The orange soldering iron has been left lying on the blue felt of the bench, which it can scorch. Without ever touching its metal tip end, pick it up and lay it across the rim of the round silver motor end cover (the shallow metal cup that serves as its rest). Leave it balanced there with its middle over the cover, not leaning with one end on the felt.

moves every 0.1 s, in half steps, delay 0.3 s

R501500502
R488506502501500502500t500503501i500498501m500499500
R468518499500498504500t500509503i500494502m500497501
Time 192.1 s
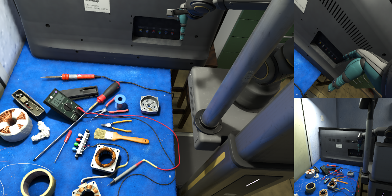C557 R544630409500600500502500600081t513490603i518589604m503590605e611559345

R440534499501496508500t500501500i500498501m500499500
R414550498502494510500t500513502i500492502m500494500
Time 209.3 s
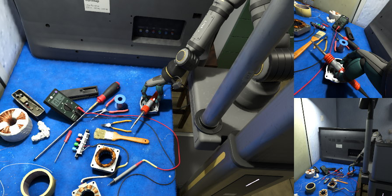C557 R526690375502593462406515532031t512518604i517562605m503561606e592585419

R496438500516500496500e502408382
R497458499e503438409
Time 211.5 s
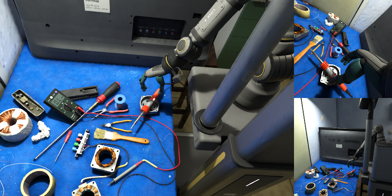C557 R524676375506596473407515534046t512510604i518568605m503569605e592564396

hold
hold
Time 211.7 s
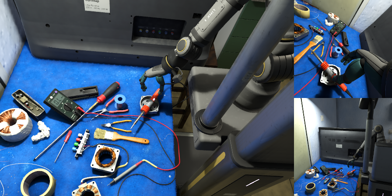C557 R524676375506596473407515534046t512510604i518568605m503569605e592564396

hold
hold
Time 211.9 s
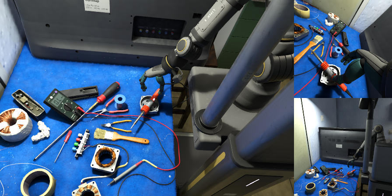C557 R524676375506596473407515534046t512510604i518568605m503569605e592564396

hold
hold
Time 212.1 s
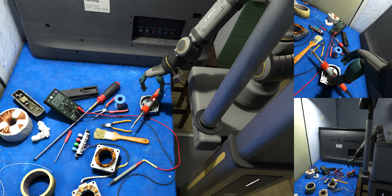C557 R524676375506596473407515534046t512510604i518568605m503569605e592564396

hold
hold
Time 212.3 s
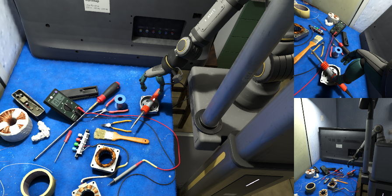C557 R524676375506596473407515534046t512510604i518568605m503569605e592564396

hold
hold
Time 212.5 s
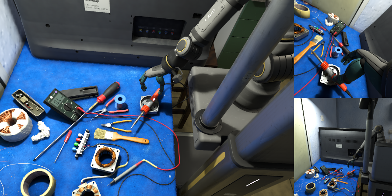C557 R524676375506596473407515534046t512510604i518568605m503569605e592564396

hold
hold
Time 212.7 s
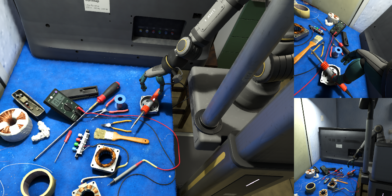C557 R524676375506596473407515534046t512510604i518568605m503569605e592564396

done
